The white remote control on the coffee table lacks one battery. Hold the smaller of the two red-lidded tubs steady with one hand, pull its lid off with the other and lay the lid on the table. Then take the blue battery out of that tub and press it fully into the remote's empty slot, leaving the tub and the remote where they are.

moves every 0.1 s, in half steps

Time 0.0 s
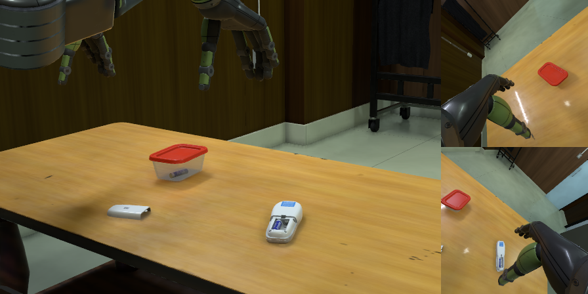C515 R503541522501600500565500576096t515488623i521606624m504606625r487607622l472604602e446511442 L433551599500600501435500424096t515512623i521394624m504394625r487393622l472396602e359507631

R498498501 L498498501
hold
Li501500500r500511501l500502501
Li502500500m501500500r500542494l502524507
Li502500500m502500500r502563467l506554496
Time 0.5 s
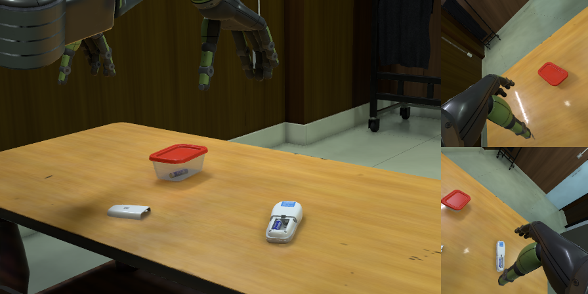C515 R503541522501600500565500576096t515488623i521606624m504606625r487607622l472604602e446511442 L433551599500600501435500424096t515512623i523395624m505394625r487426619l473413608e359507631

Lr503548448l507560467
Ll505536455
Ll501509467
Ll500499486
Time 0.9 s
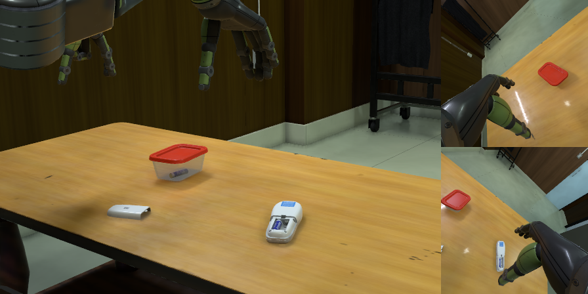C515 R503541522501600500565500576096t515488623i521606624m504606625r487607622l472604602e446511442 L433551599500600501435500424096t515512623i523394624m506394625r490460571l479462564e359507631

Lt500499500i500501500m500501500r500500495l500499495
R494502510500494500500 L504504498504504500500t500495501i500508501m500505500l500499497
R489508526500482500500 L510510493510512502500
R482516548500468500500 L519520485517524502500t500492501i501506501m500505500
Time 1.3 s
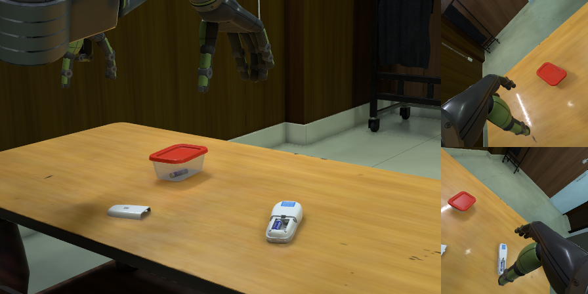C515 R501543526500600500557500582096t515488623i521606624m504606625r487607622l472604602e448510442 L434553598499600506430504428092t515507624i523402625m506398625r490460566l478461560e360507631

R473524570500454500500 L529530478527534504500m500505500
R469528579500448500500 L533534476531538504500t500498500i500501500m500501500
R468528577502448499500 L533532476531538504500t500488501i499507500m500506500r500500498l501500499
R471528574502450499500e540506551 L531532477530538505500t500496501i500501500m500503500r500499500l501500500e536490474
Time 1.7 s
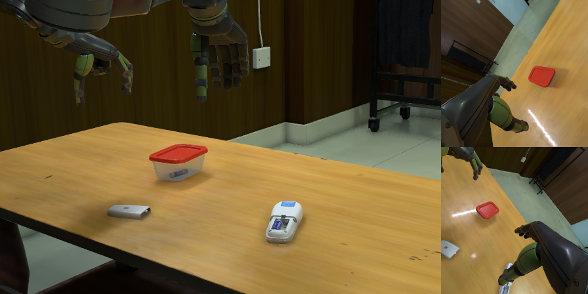C515 R495549542501600499522500597096t515488623i521606624m504606625r487607622l472604602e459503449 L442560594500596529413514453077t515497625i523407626m506404625r490460565l479461559e367506625

R469528575502450499500e526552568 L531534477530538505500t500502500i500498500m500501500r500500501
R467528580503446501500 L531536477531540504500r500500501e524512472
R464530584501444502500 L533536476533542503500t500504499e510538468
R464530586500442500500 L532538475534542505500e500552464
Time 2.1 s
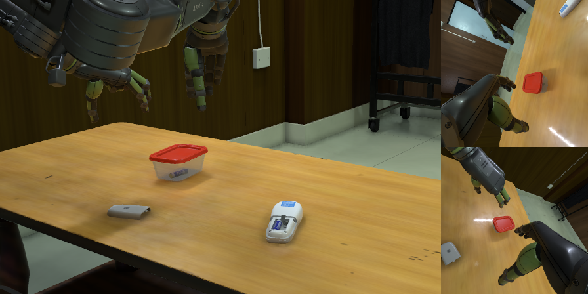C515 R488557560500600499481501598096t515488623i521606624m504606625r487607622l472604602e464515466 L450568589509586551403518487083t515502625i524404626m506403625r490460566l479461560e372509619

R464530586502442499500 L532538475532542506500e494556463
R465530585502442499500 L532540475534544505500e491554464
R465530585502442499500 L532540475533544503500e489550465
R464530584502444499500 L533538476533542503500e489544465
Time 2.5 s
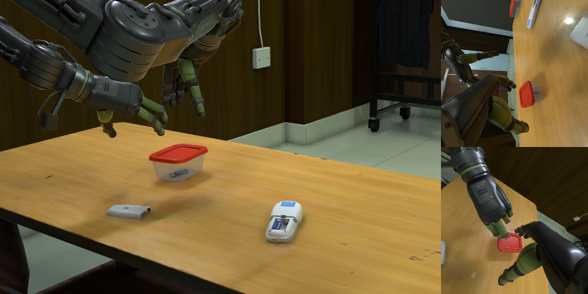C515 R481564579500600500440500580096t515488623i521606624m504606625r487607622l472604602e467523492 L458577585525571566403512523084t515503624i523404626m506403625r490460566l479461560e371520611

R466530583502444499500 L531536477533542503500e491538466
R468528577502446499500 L527536479531540504500e493530470
R475520560502458499500 L521528485524530503500e494524476
R482512539502474499500 L515516490514520502500e494518483
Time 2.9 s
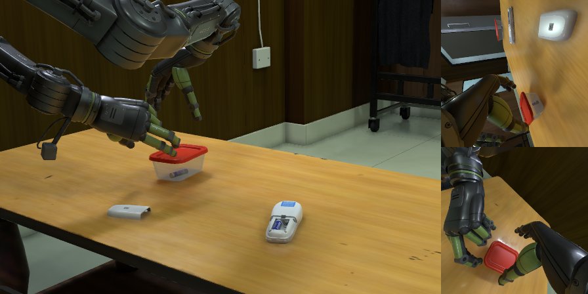C515 R475570594500600500416500554096t515488623i521606624m504606625r487607622l472604602e465522516 L465584581541557571413501549084t515503624i523404626m506403625r490460566l479461560e369527604

R491506518499488498500 L506506495507510501500e494510492
R497500504499496498500 L499500498
hold
L498498501
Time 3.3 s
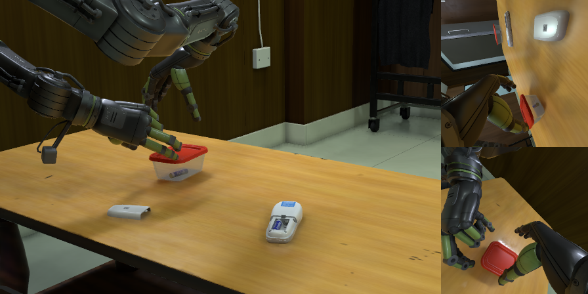C515 R474571595500600500414500551096t515488623i521606624m504606625r487607622l472604602e464521520 L465584580542556572414500551084t515503624i523404626m506403625r490460566l479461560e369528603

hold
hold
L498496501
R498496501
L498496501
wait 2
R497500499t500501500i500499500m500499500r500499500l500499500 L498498501
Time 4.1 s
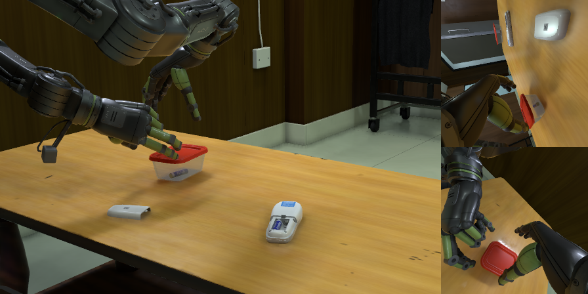C515 R474570595500600500414500551096t515488623i521606624m504606625r487607622l472604602e464521520 L465584581542556572414500551084t515503624i523404626m506403625r490460566l479461560e369528603

R499514498t500505502i500497501r500497500l500498501 L502508504500502500500e493510495
R501532497t500522504i500488503m500491500 L505520509e487522484
R502554495t500501500i500499500m500498500 L510534515e484530472
R503568494 L515542521e485532463
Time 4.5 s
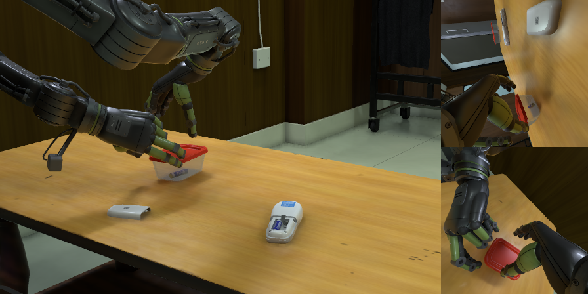C515 R475580595500600500414500551088t515498625i521600626m504602625r488604622l472602603e463523521 L467590583542556571414500551084t515503624i523404626m506403625r490460566l479461560e366532600

R503566496 L516536526e492522468
R501554497i500502500 L515526528e501508479
R499534498502502499500 L516514528e509496491
R499520498 L516506528
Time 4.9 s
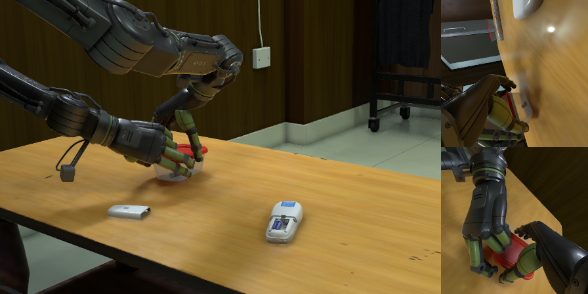C515 R475591594500600500414500552096t515491624i521604625m504603625r488604622l472602603e460525524 L471596589543556571414500552084t515503624i523404626m506403625r490460566l479461560e366535595

R500506500 L512502523
L508500516
hold
hold
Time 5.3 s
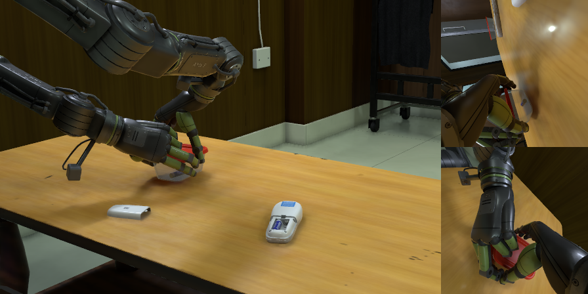C515 R475591594500600500414500552096t513490623i521603625m504603625r488604622l472602603e460525524 L473596592543556571414500552084t515503624i523404626m506404625r490460566l479461560e368534595

Rt503501501 L499496503
hold
Rt503508502i500496500m500495500r500495500l500499501 Lt500495500i500504500m500505500
Rt503507501
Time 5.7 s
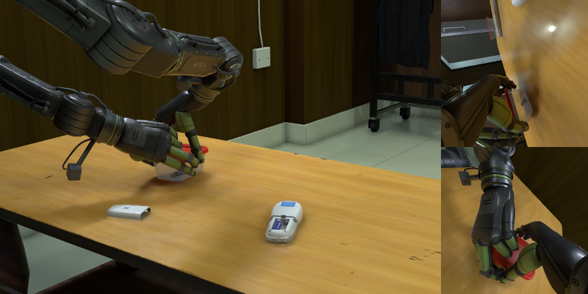C515 R475591594500600500414500552092t513493624i521600625m504601625r488601622l472602604e460525524 L473596592543556571414500552078t515500624i523406626m507407625r490460566l479461560e368534595

Ri500495500m500495500r500495500 Lt500495500m499505500
Rt502504500i500495500m500495500r500495500l500497502 Lt500495500i500503500m499505500
Rt502505500i500494500m500495500r500495500l500496502 Lt499495500i500504500m499505500
Rt503505500i500495500m500495500r500495500 Lt499500500m499500500
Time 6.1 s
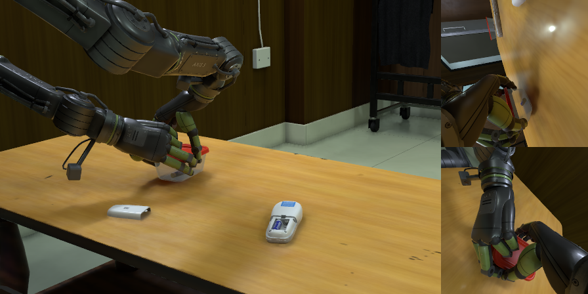C515 R475591594500600500414500552083t512497624i521595625m504595625r488595622l472598606e460525524 L473596592543556571415500552069t515494624i523411626m507411625r490460566l479461560e368534595

Rt503506500i500500501m500501500r499500500l500498501 Li500504500
Rt503510502i500495501m500498500r500499500l501494502
Rt503527501i500484501m500492500r500497500l501493503 Li500504500
Rt505544496i500475499m500486499r501494501 Lt500493500i500502500m500504500
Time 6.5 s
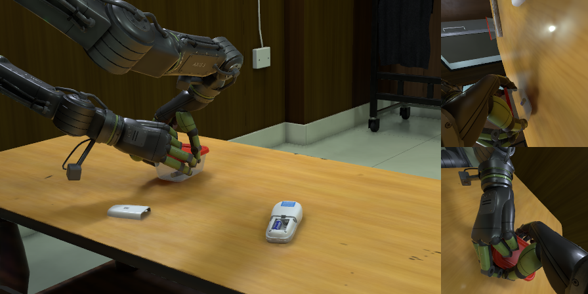C515 R475591594500600500414500552080t512499624i521594626m504594625r487595621l473592608e460525524 L473596592543556571414500552068t515495624i523414626m506411625r490460566l479461560e368534595

Rt505549493i500473499m500486499r501492501 Lt501474498i499511500m500512499r500500498l500500498
Rt505549492 Lt502459492i499519498m499520496r500500497
Rm500487499 Lt503456489i499522497m499524495r500500497l500500497
Lt503455488i498525496m499526494r500500497
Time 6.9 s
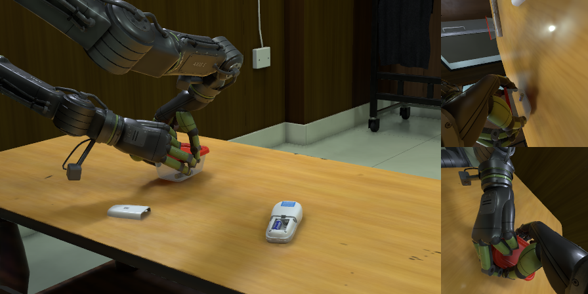C515 R476591594500600500414500552078t512501624i521593625m504593625r488594622l473591609e460525524 L473596592543556571414500552060t516490624i524416626m507413625r490460563l479461557e368534595

Ri499473499 Lt503455487m499527494r500500497l501500498
Lr500500497l501499498
Lr500500497l501499498
L500498500r500500497l500500498
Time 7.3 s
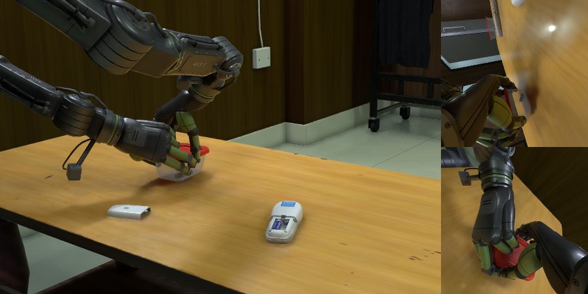C515 R476591594500600500414500552078t512500624i521593625m504593625r488594622l473591609e460525524 L473596592543556571414500552060t516489624i524416626m507413625r491460559l479460554e368534595

R497498499 L500502500l500500498
R497496499 L498506501
R498490501 L498508501r499499498l500499498
R496484502 L498512501
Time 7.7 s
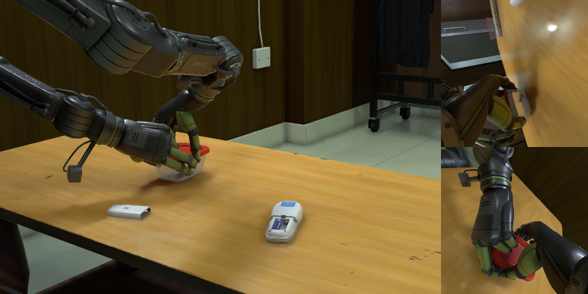C515 R476591594500600500414500552078t512500624i521593625m504593625r488594622l473591609e460525524 L473597592543555571414500552060t514490624i523417625m507414625r490460557l479459552e368534594

R496482502
R498482501 Lt506454487m499524494r500498499l500499499
hold
hold
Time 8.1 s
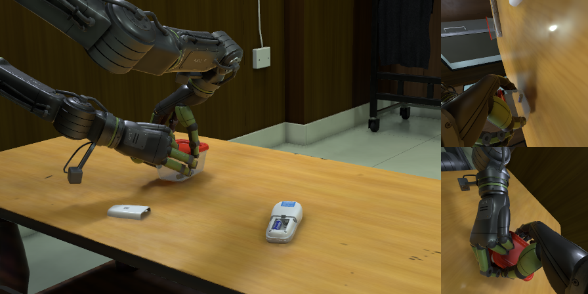C515 R475589594500600500414500552077t514501625i521593625m504593625r488594622l473591609e460525523 L473597592543555571414501552059t514491624i522417625m506415625r490458556l478458551e368534593

hold
R503496510 L496506502t502475497i500511499m500512498
R509494518 L496504502t500499500i500500501m500501500
R513486525t502548492m501487499 L495500503t500502500i500498500m500498500
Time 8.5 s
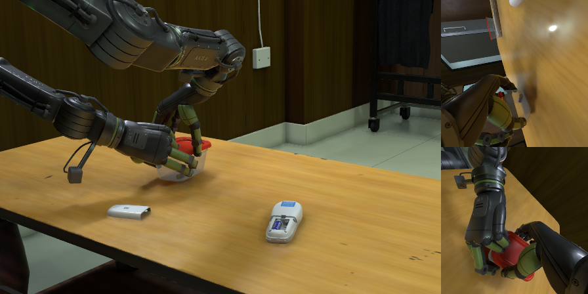C515 R477588596500600500415500552077t514501625i521593625m504593625r488594622l473591609e460524526 L473597592543556571414500552064t514493624i522416626m506413625r490458556l478458551e368534593

R516476526 L495496503t500503500i500496500m500496500
R517464516498504501500t501548492m501489499l500497501 L496494502t501510499i500490499m500491500r500501502l500501501
R521460496496510502500 Lt501516499i501484500m501483500r500503504l501503503
R529470465495522503500 Lt501510500i501490500m501490501r500502508l501502505
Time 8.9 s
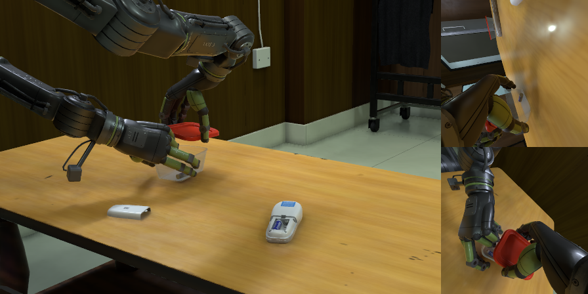C515 R482581598499600499418500557071t514502625i521591625m505586625r488592622l472592608e462519530 L473597593543556571414500552092t515507624i523401626m506399625r490460559l479460553e368534594

R537484436494532505500t501547492m500497500r500493500 L499496498t500502500m500499500r500501505l500501503
R544494419493540508500 L495494491i501502500l500500502
R545498414493542508500 L489490483r500500502l500500503
R544502416493540508500 L480484470t500499500m500501500
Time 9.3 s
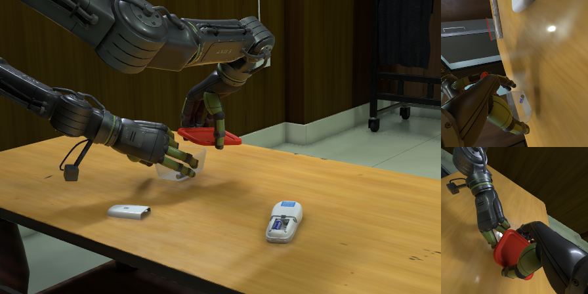C515 R491580580492600495438499579071t514502625i521591625m505587625r488592622l472592608e466523511 L471595590543556571414500551089t515506624i524402626m506401625r490460564l479461557e367535595

R540508425492534506500t500547492i500476499r500493500l502495501 L474474459r500500502
R531522439494524505500 L472456458l500500502
R524536454496514502500 L473438465r500499501e476508515
R517544464 L466430482495500503500e472506528
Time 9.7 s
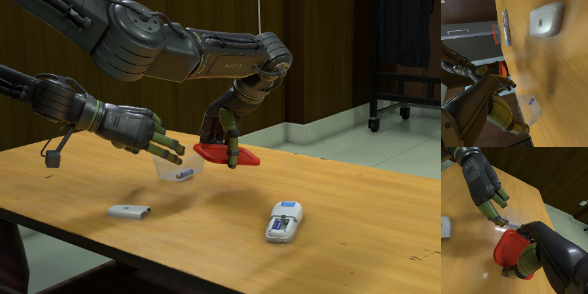C515 R498587567488599493452500588071t513502625i521590625m505586625r488592622l473592608e466524502 L465585581543557571414500552088t515505624i524402626m506402625r490460566l479461559e362537598

R514548470l501496501 L454430502491500505500e467498549
R510544479 L433440532484500508500e452488572
R506536486 L414452556478500514500e433480589
R501528493 L403458570476498515500e420470593
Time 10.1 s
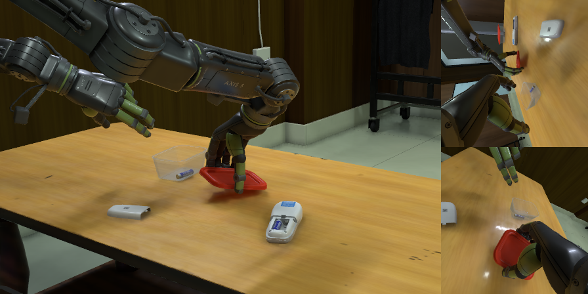C515 R500596563487599493452500587071t513502625i521590625m505586625r488592622l473592608e465525504 L449574589538569562415500552088t515505624i524402626m506402625r490459566l479461560e351534613

R499520498 L400462572474498516500e415460589
R500514500 L401464574474500516500e411448584
R500510500 L407466568474500516500
Rt500547492 L427472556480498513500
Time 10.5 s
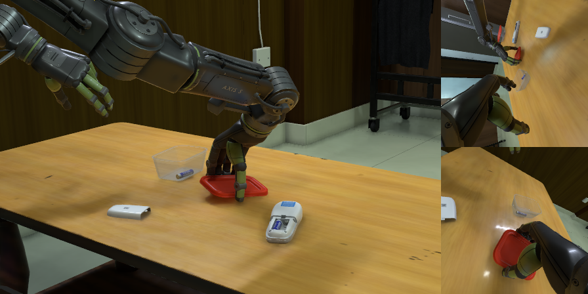C515 R500599563488599493451500587071t513502625i521590625m505586625r488591622l473593608e465525507 L428567603530583548415500552088t515505624i524402626m506402625r490459566l479461560e331524631

L450482539487498509500
L474490520
L490496507496500502500
R497500499 L499498503
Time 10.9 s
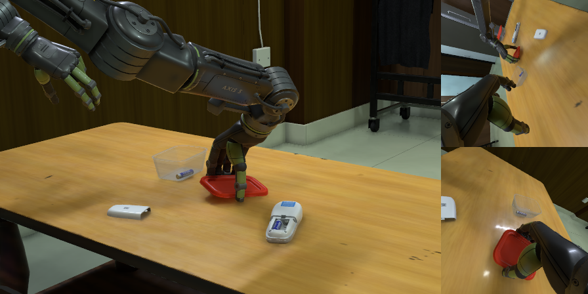C515 R500599563488599493451500587071t513502625i521590625m505586625r488591622l473593608e465525507 L423565607527586544415501552088t515505624i524402626m506402625r490459566l479461560e324519636

Rm499498500r501493500l501494502
Rt499536496i500482500r500495500l501495502
Rt499512500i500494500m500499500r500498500l500498501
Rt500499500i500501500m500501500r500501500l500501500
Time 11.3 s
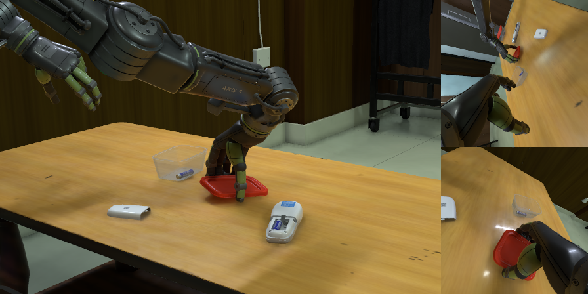C515 R500599563488599493451500587073t512500624i521591625m505586625r488591621l473593608e465525507 L424565607527586544415500552088t515505624i524402626m506402625r490459566l478461560e324519636

Rt500497500i500503500m500504500r500504500l500503499
Rt500497500i500505500m500506500r500506500l500505498
Rt502489498i500514499m500522500r500510500l500510495
Ri500512499m500524500r500509500l499509495
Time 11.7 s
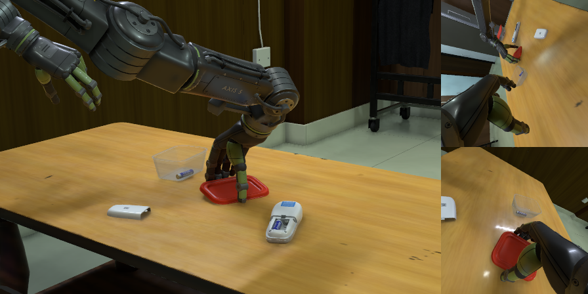C515 R500599563488599493452500587095t513492623i521604625m505599625r488600622l473601604e465525507 L424565607527586544415500552088t515505624i524402626m506402625r490459566l479461560e324519636

Rt502494499i500506499m499522498r500508500
R497500499500500500500m499512498l499502499
Rm499502500
Rm500493502
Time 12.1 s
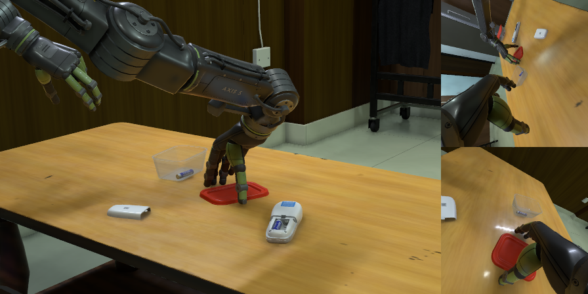C515 R500600563488599493452500587096t515488623i521606624m504614624r488606622l472604603e465525508 L424565607527586544415500552088t515505624i524402626m506402625r490459566l479461560e324519636

Rm500491502
Ri500499500m500492501
Rm500494500
Rm500495500
Rm500496501
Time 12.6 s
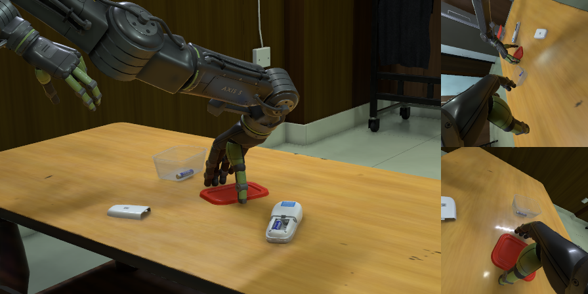C515 R500600563488599494452499587096t515489623i521605624m504605625r488606622l472604602e465525507 L424565607527586544415500552088t515505624i524402626m506402625r490459566l479461560e324519636

hold
hold
Rm500497501
hold
hold
hold
hold
hold
Rm500498501
hold
hold
hold
hold
hold
Rm500498500
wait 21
R499498498
hold
hold
R497496499
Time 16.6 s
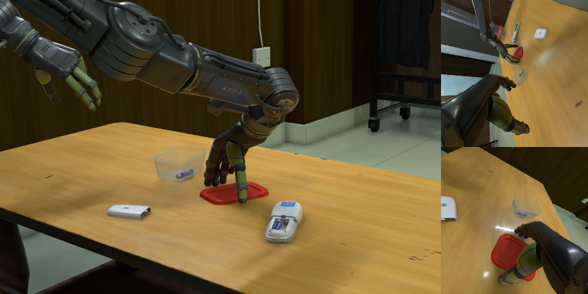C515 R500599563488599494452500587096t515489623i521605624m504605625r488606622l472604602e465525507 L424565607527586544415500552088t515505624i524402626m506402625r490459566l479461560e324519636

R497492499
R498478501
R501460502m500501500
R500440500
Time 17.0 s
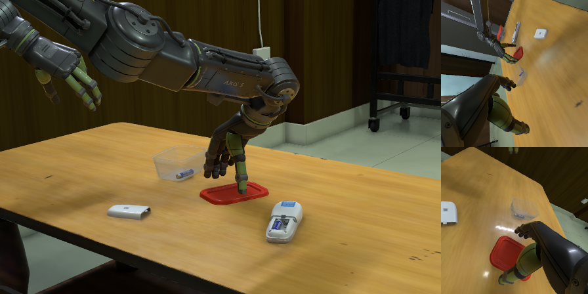C515 R500594563488599493452500587096t515489623i521605624m504604626r488606622l472604602e465525504 L424565607527586544415500552088t515505624i524402626m506402625r490459566l479461560e324519636

R498430501
R498440501e514484470
R498456501e510486481
R497476499
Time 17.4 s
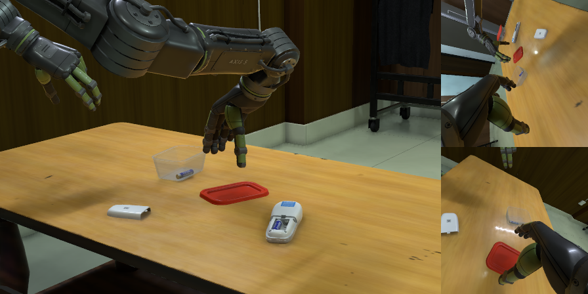C515 R500582563488599493452500587096t515489623i521605624m504604626r488606622l472604602e467523497 L424565607527586544415500552088t515505624i524402626m506402625r490459566l479461560e324519636

hold
R500498500
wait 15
Rm500501500
Ri499501500m500494500r500498500
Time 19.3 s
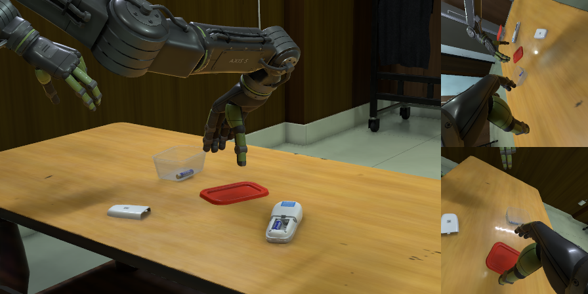C515 R500582563488599493452500587096t515489623i521605624m504605626r488606622l472604602e468522497 L424565607527586544415500552088t515505624i524402626m506402625r490459566l479461560e324519636

Ri497501500m500470494r500480500l500492504
Rt500499500i495500500m501447473r501448486l503463506
Ri495500500m502452456r502440457l507440486
Rm501474462r502462448l506448457
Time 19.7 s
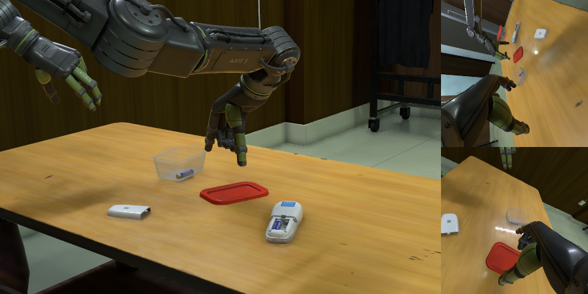C515 R500582563488599493452500587075t515488623i517605624m505551598r489551604l473561606e468522497 L424565607527586544415500552088t515505624i524402626m506402625r490459566l479461560e324519636

Rr501489463l506478454
Rm501498493l500497476
Rm501499495
Rl500500498
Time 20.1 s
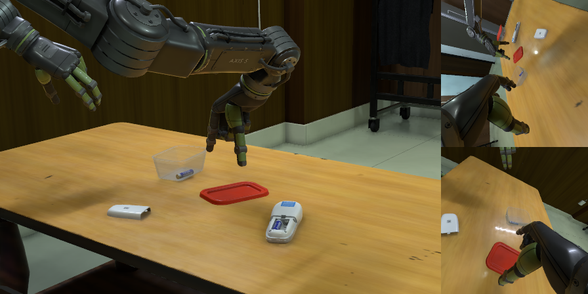C515 R500582563488599493452500587071t515488623i515604624m506543577r490540567l479538563e468522497 L424565607527586544415500552088t515505624i524402626m506402625r490459566l478461560e324519636

Rt500506501i500497501m500500498l500501497
R491496509501502497500t500517501i500488501
R484496522503504492500i500488501
R474498536506508486500t500512500i500489499
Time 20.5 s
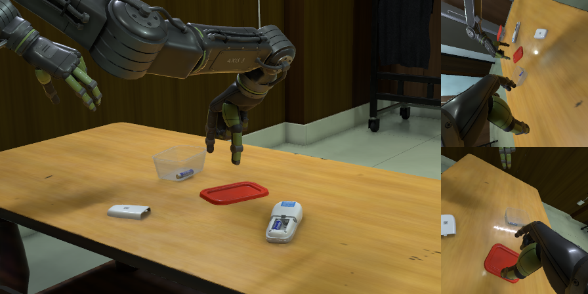C515 R499582565491599494453501588051t515502624i515593626m506543575r490540567l478539560e467523496 L424565607527586544415500552088t515505624i524402626m506402625r490459566l479461560e324519636

R463498551509512482500t500514500i500490499
R458498558510512479500t500515500i500488500
R455498561509512478500t500513500i500487500
R456498563510514477500t500510500i500488500
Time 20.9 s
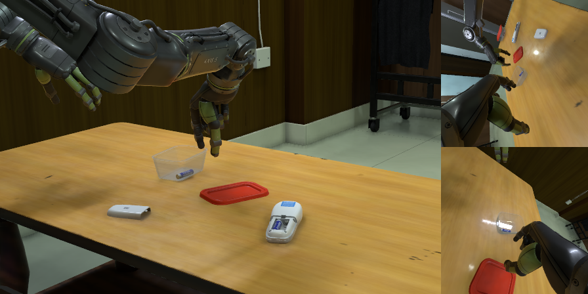C515 R491583578506600500461502592027t515518624i515578625m506543575r490540567l478539560e463528493 L424565607527586544415500552088t515505624i524402626m506402625r490459566l479461560e324519636

R456498563510514477500t500508500i500488500
R455498561510512477500t500508500i500489500
R459496560509512478500t500506500
R467498549507510483500t501504499i501495499m500500499r500500499l500500499
